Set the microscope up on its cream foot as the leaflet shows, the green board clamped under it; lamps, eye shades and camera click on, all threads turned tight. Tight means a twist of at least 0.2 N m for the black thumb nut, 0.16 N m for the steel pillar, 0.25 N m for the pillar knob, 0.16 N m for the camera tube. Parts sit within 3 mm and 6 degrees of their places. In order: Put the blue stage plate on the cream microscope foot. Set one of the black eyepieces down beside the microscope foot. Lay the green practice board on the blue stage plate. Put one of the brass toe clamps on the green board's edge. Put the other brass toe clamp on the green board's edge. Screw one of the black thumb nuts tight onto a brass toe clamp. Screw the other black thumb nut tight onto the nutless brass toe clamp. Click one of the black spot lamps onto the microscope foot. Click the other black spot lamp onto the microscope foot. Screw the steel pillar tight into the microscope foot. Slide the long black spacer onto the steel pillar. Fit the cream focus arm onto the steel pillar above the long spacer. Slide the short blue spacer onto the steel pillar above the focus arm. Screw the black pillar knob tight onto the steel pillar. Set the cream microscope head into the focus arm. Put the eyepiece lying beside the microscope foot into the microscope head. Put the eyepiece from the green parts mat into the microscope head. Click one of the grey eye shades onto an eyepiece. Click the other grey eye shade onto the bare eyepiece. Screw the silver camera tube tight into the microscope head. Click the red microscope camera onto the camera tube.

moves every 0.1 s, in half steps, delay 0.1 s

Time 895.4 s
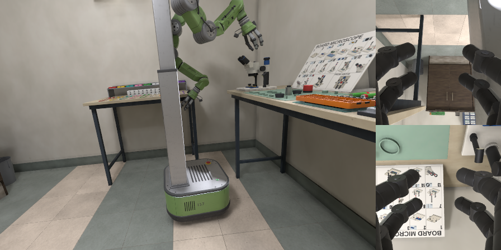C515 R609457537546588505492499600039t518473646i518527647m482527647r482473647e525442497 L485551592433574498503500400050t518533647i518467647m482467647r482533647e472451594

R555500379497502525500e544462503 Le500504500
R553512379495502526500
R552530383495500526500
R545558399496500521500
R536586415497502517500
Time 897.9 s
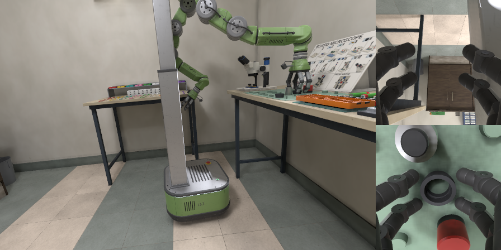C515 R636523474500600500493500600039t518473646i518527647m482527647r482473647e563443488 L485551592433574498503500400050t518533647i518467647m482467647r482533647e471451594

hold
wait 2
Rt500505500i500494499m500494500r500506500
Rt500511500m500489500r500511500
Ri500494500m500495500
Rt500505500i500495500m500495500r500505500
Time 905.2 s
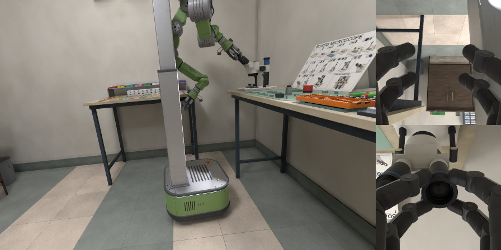C515 R594466594570571505493500600015t520486645i518517645m482517645r482486645e529443520 L485551592433574498503500400050t518533647i518467647m482467647r482533647e472451594

hold
Rt499509496i500486494m500485494r500514494
Rt500503499i500495499m500495499r500505499
Rt500499500i500501500m500501500r500499500
Rt500499500m500501500r500499500
Rt500498500i500501500m500501500r500499500
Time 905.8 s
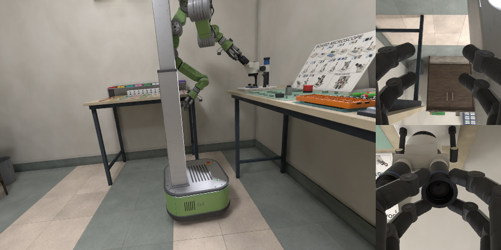C515 R594466594570571504494500600019t520485646i518519646m482518646r482484646e529443520 L485551592433574498503500400050t518533647i518467647m482467647r482533647e472451594

Rt500498500i500502500m500502500r500498500
Rt499493500i500506500m500506500r500494500
Rt499489500i500509500m500510500r500489500
Rt499491500i500509500m500510500
Ri500503501m500504501r500494501
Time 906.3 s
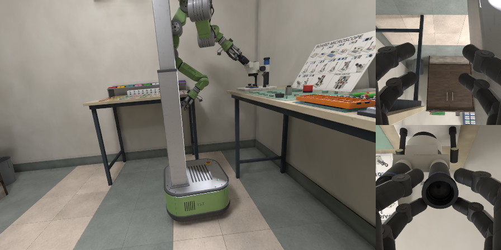C515 R594466594570571504494500600035t519475646i518526646m482525646r482476646e529443520 L485551592433574498503500400050t518533647i518467647m482467647r482533647e472451594

Rm500500501r500498501
Rt499500501
R496496499
R479476498
R464452495e492478502 Le500502500
R471424496
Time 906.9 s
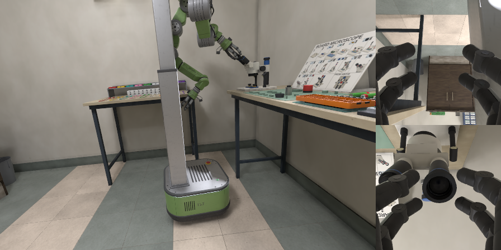C515 R590461594570571505493500600039t518473647i518528647m482527647r482473647e528442520 L485551592433574498503500400050t518533647i518467647m482467647r482533647e472451594

R491408494498502500500
R522428477493502506500
R550466455487504509500
R567504439484506511500
R572528430484506511500
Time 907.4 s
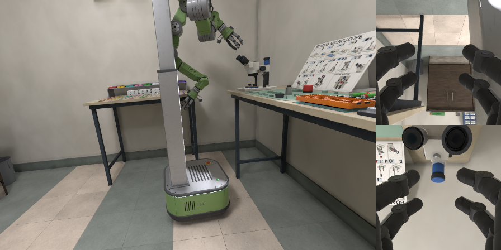C515 R597448585566575497496507600039t518473647i518528647m482527647r482473647e532435522 L485551592433574498503500400050t518533647i518467647m482467647r482533647e472451594

R570540425484506513500
R565540419485506515500
R559538417485504515500
R554538414487504515500
R552538412489504516500e515498474 Le500502500
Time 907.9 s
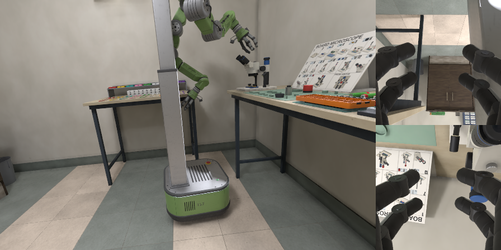C515 R614459563554583484498520598039t518473647i518528647m482527647r482473647e537437516 L485551592433574498503500400050t518533647i518467647m482467647r482533647e472451594

R549538408489504516500
R542538406491504518500
R535538403493504518500
R529536400495504517500
R523536400495504517500
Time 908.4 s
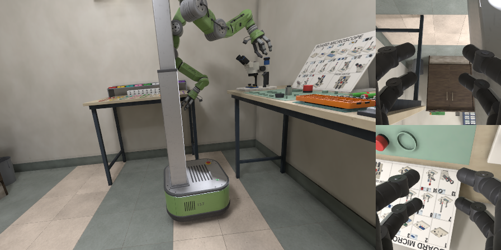C515 R624469540540589477497526596039t518473647i518528647m482527647r482473647e541437511 L485551592433574498503500400050t518533647i518467647m482467647r482533647e471451594

R518536398497504517500
R514536397498502519500
R508536396500502518500
R501536396502502518500
R493534397504502518500
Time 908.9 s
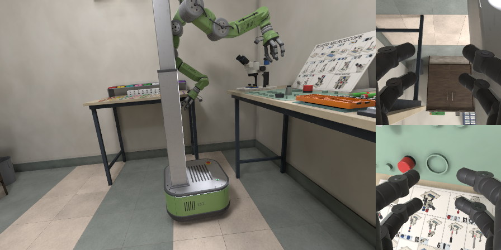C515 R627479513524594476494526596039t518473647i518528647m482527647r482473647e542438503 L485551592433574498503500400050t518533647i518467647m482467647r482533647e471451594

R485534397506502517500
R479532398507502515500e491498473 Le500502500
R475532397509502513500e489498474
R468532400511502512500
R462532402513502512500
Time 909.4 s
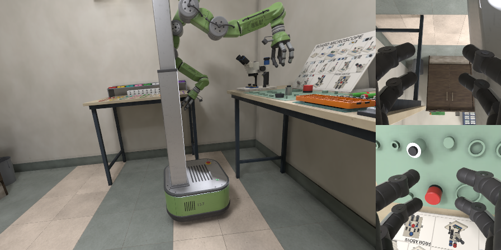C515 R622488485510598483493518598039t518473647i518528647m482527647r482473647e541439496 L485551592433574498503500400050t518533647i518467647m482467647r482533647e471451594

R456532403513502512500
R450530406514502509500
R445532411516502507500
R446536423513500504500
R461556451509500502500
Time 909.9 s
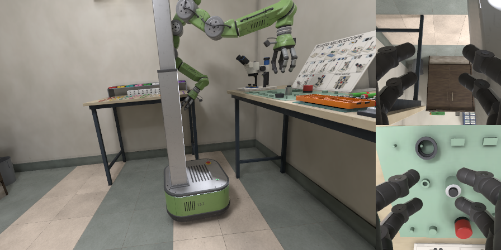C515 R609497461501600498493502600039t518473647i518528647m482527647r482473647e537440490 L485551592433574498503500400050t518533647i518467647m482467647r482533647e471451594

R479574478
R494576493
R500568500
R500540502
hold
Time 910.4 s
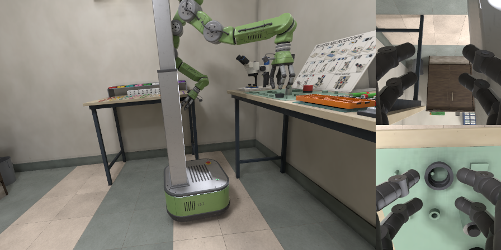C515 R605516456500600501493499600039t518473647i518528647m482527647r482473647e536445488 L485551592433574498503500400050t518533647i518467647m482467647r482533647e471451594

hold
hold
hold
hold
R500516502
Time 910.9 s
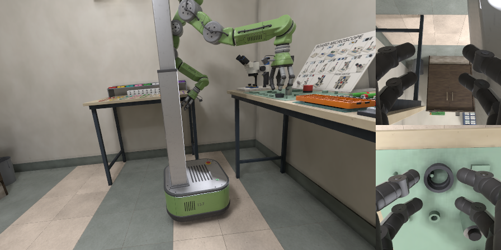C515 R605516456500600500493500600039t518473647i518528647m482527647r482473647e536445489 L485551592433574498503500400050t518533647i518467647m482467647r482533647e471451594

R498532502
R498534500
R498528500500500500500
R498516500
hold
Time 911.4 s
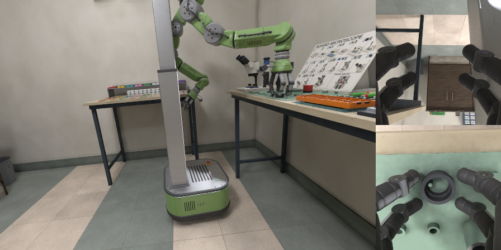C515 R605523456500600500493500600039t518473647i518528647m482527647r482473647e537447488 L485551592433574498503500400050t518533647i518467647m482467647r482533647e471451594

hold
hold
Rt500506500i500493500m500494500r500506500
Rt500511500i500489500m500489500r500511500
Rt500507498i500490497m500490497r500510497
Rt500502500i500498500m500498500r500501500
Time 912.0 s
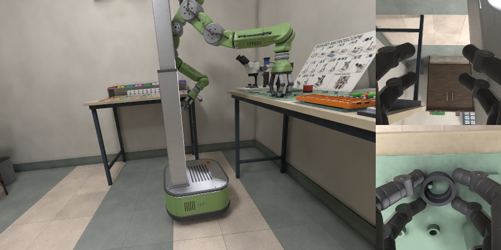C515 R605523456500600500493500600024t518480647i518521647m482521647r482479647e536447488 L485551592433574498503500400050t518533647i518467647m482467647r482533647e471451594

Rt500501500i500499500m500500501r500499500
Rt500511497i500486496m500487496r500513496
Rt500521491i500471487m500471487r500529488
Rt500523489i500469483m500468483r500532484
R500490500t500519491i500474487m500472486r500527487
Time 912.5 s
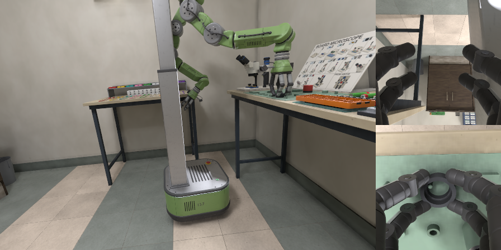C515 R605523456500600500493500600015t519485646i518515645m482516646r482484645e536447488 L485551592433574498503500400050t518533647i518467647m482467647r482533647e471451594

R500474500t499516492i500476488m500475488r500525488
R498470500t499515493i500477489m500476489r500524489
R498482502m500477489
Ri500476489m500476489r500525489
R500500500
